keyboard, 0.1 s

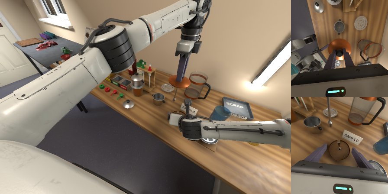R 195 499 352, 17 71 68, 97 0 -23, 107. L 165 284 425, 3 100 -2, 53 0 85, 29. Base. Camera 531, 0 70 71, 100 0 0

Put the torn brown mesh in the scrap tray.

R> d1 f2 w2 L> x14
